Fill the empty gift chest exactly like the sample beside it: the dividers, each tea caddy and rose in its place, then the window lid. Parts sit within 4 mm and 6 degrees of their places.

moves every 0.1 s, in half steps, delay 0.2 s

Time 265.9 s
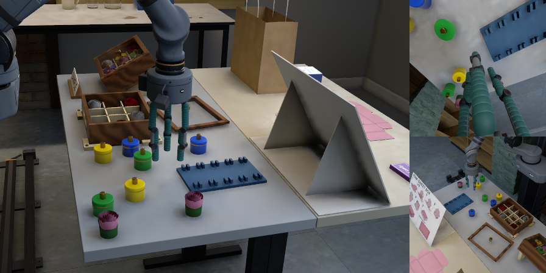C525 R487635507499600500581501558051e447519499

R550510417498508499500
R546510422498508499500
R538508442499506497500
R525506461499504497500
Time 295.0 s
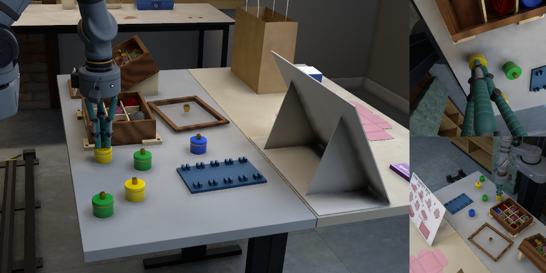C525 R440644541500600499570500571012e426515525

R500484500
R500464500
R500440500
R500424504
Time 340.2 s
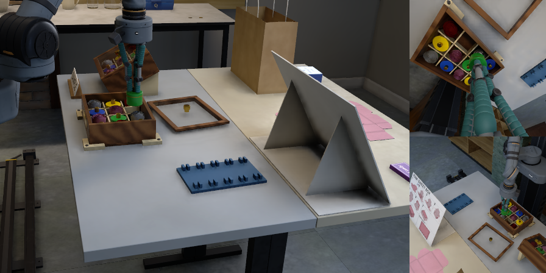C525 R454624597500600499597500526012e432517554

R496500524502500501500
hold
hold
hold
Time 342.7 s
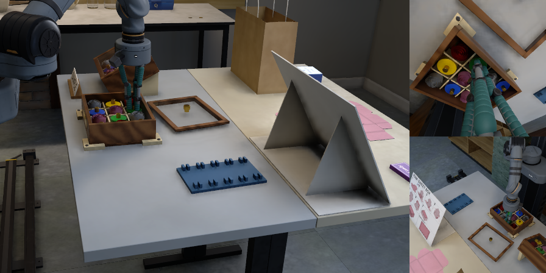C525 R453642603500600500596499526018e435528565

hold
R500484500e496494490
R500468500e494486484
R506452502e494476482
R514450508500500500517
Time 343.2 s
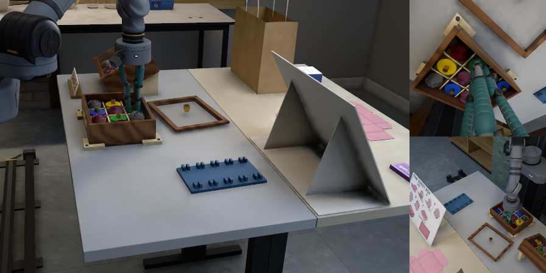C525 R453640603501600500597499526019e434527563

R536464522
R558486533
R574506540
R582520543
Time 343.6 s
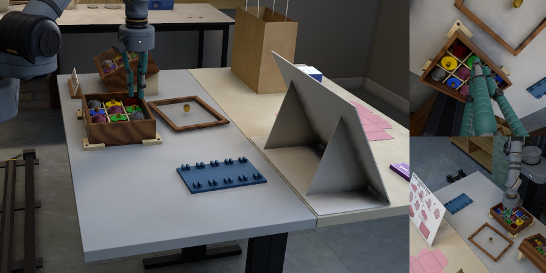C525 R459631606501600501597499526028e437526564

R583526544498498499500
R582526543
R580524542
R572522539
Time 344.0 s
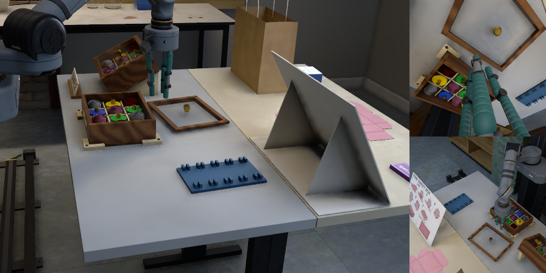C525 R477635616499600499596501527036e448538575

R557516530
R537512520
R519506510
hold
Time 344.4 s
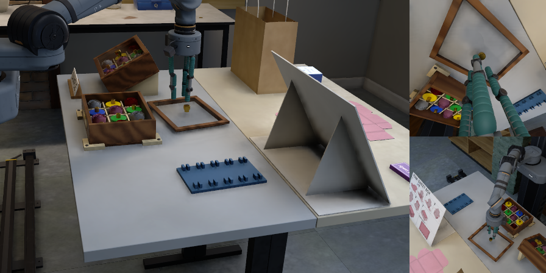C525 R491639623499600499596501527036e455549582

hold
hold
R504502500
R507506499
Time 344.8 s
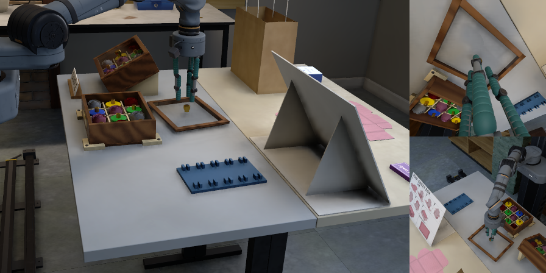C525 R492640624500600499596500527036e455549582

R504514500
R500520500
R500526500
R500532500
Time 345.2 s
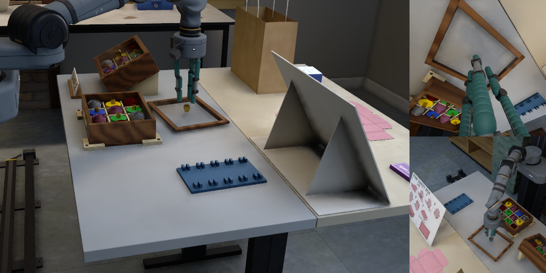C525 R493642624500600499596500527036e455551582

R500530500
R500524500
R500512500
hold
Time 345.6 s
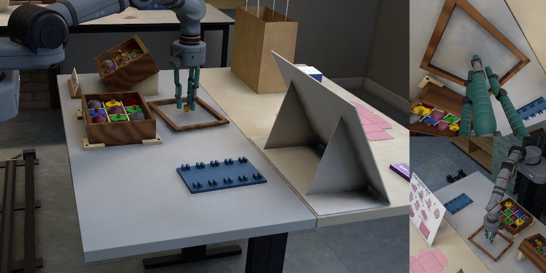C525 R493648624500600499596500527036e456555583

R500500500
R500500500500500500464
hold
R500500500
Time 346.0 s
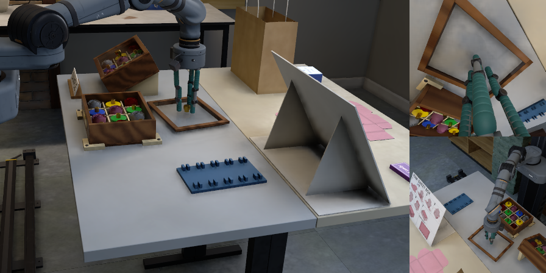C525 R493649624500600499596500527035e456555583

hold
hold
hold
hold
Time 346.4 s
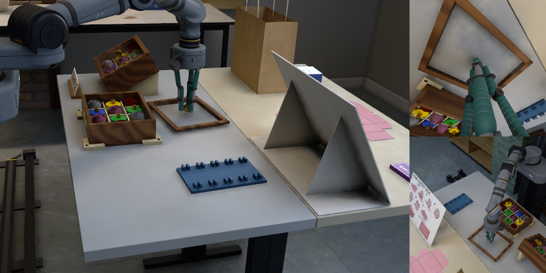C525 R493649624500600499596500527021e456555583

hold
R500484500
R500464500
R500438500
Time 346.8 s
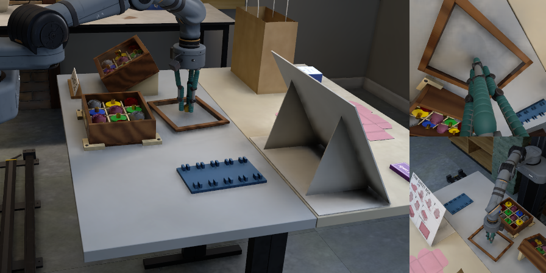C525 R493648624500600499596500527021e456554583

R498422499
R490422493e489458485
R478436486e485456479
R454456470500504500500
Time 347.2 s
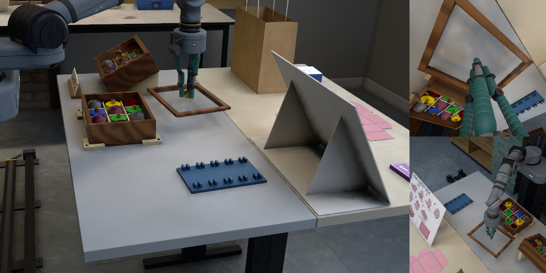C525 R492633623501600499596500527021e454545581

R431474458499506502500
R417488450499508502500
R416496447499508502500
R416500447499508502500
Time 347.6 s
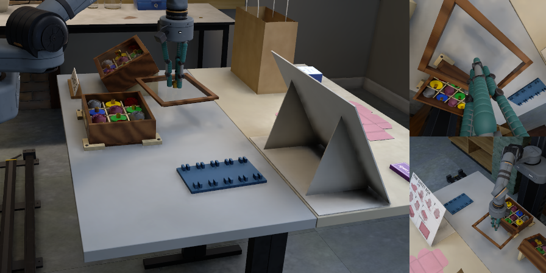C525 R479627615501600500597499523021e446532571

R416500447498508504500
R415498449498508504500
R417498450498508504500
R419500450499508502500
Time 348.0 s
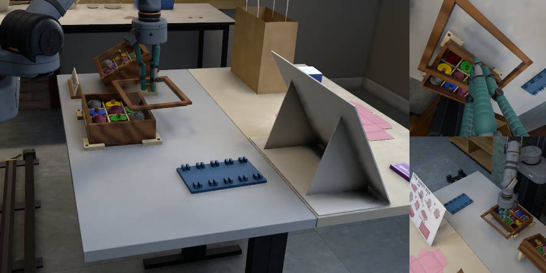C525 R460627604501600500599499517021e436522560

R426500454499508502500
R444500463497506501500
R462500477
R481500490
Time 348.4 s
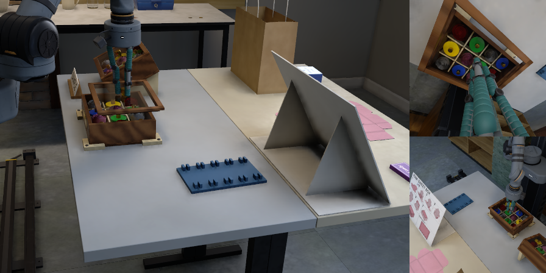C525 R445627594501600500599499511021e427516552

hold
R500498500499502502500
hold
hold
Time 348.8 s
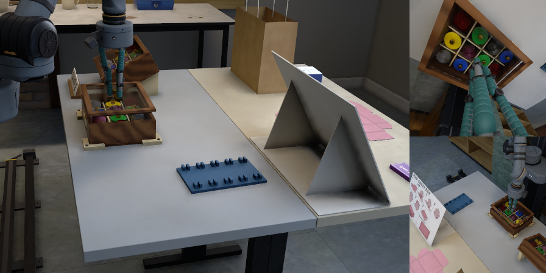C525 R442627592500600499599500510021e426515552

R503510499498498495500
R503518499498498490500
R500520500
R499514502499500497500
